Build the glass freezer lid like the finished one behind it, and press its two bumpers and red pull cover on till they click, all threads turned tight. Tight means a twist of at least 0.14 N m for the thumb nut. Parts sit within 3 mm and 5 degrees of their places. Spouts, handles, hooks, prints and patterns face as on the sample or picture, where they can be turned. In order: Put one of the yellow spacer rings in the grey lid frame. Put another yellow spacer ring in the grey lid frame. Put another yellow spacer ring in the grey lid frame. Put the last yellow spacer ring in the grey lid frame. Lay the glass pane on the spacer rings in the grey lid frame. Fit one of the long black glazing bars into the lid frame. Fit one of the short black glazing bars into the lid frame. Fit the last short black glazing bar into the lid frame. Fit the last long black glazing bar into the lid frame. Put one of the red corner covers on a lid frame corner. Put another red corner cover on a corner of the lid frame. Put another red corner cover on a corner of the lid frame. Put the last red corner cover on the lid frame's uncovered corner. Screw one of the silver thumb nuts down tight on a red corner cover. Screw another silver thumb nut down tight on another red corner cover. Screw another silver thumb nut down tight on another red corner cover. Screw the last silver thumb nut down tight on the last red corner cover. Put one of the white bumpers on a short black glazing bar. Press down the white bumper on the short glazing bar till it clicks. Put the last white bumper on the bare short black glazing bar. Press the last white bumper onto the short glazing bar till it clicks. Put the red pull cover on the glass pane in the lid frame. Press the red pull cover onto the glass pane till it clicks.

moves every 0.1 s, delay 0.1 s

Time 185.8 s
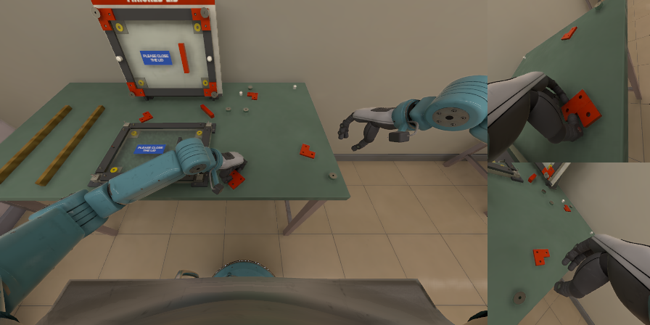C555 R577593337500600501467499594034t515522625i524571625m506571625e632544257 L490628325500600500430500429014t517474606i518434608m506457565e408591276 E500555

L500485500500503500500
L500479500500507500500
L498470501500513500500
L496464501500517500500
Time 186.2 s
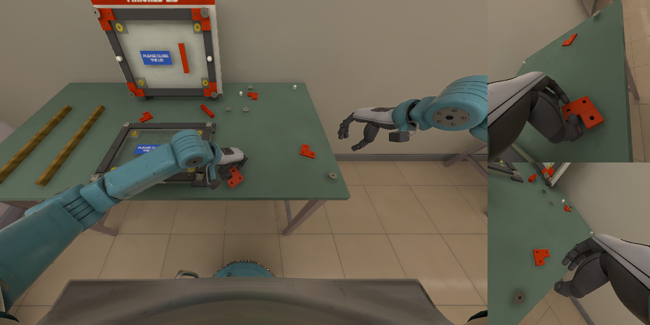C555 R577593337500600501467499594034t515522625i524571625m506571625e632544257 L489620325500600500423500436014t517474607i518434608m506456564e407587279 E500555

L487464501500519500500
L477470501500520501500
L467480503499519501500
L462490503499519500500
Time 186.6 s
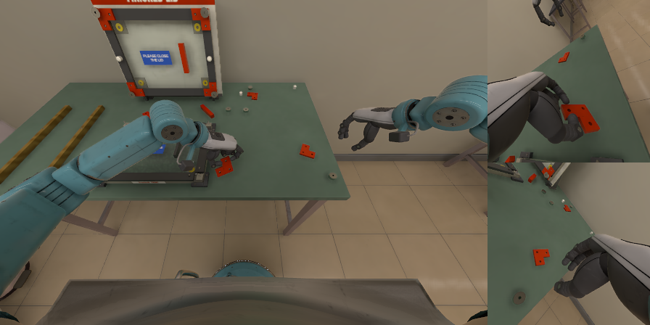C555 R577593337500600501467499594034t515522625i524571625m506571625e632544257 L481607326499600500408499461014t517474607i518434608m506456564e399577282 E500555

L460498503499520500500
L460504503500520500500
L465513502500519500500
L472520502500517500500
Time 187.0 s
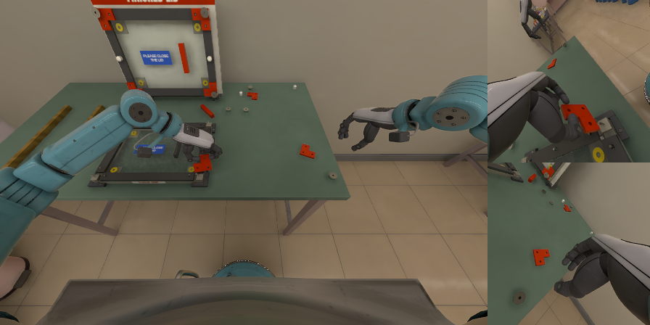C555 R577593337500600501467499594034t515522625i524571625m506571625e632544257 L464608326500600500401500488014t517474607i518434608m506456564e391573277 E500555

L484523501500511501500
L494521500
L499513500
L500506499
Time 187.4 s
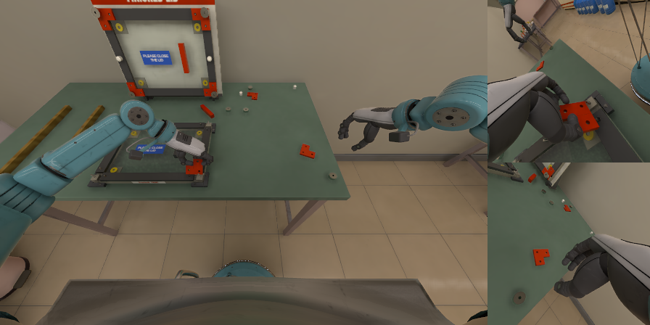C555 R577593337500600501467499594034t515522625i524571625m506571625e632544257 L460616327500600500400500497014t517474606i518434608m506456564e391575275 E500555

hold
hold
L500500500
L500498500
L500494500
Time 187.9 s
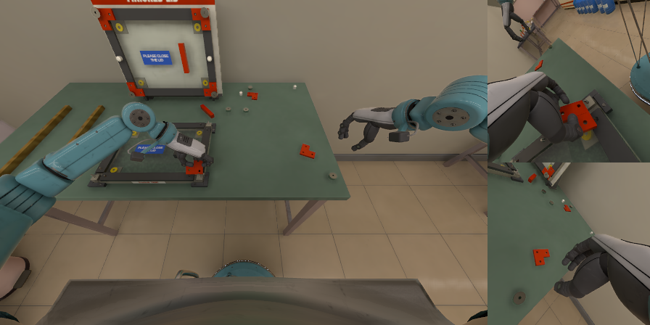C555 R577593337500600501467499594034t515522625i524571625m506571625e632544257 L460616326499600500400499497014t517474606i518434608m506456564e391575275 E500555

L500490498
L500488495
L500488492
L500488487
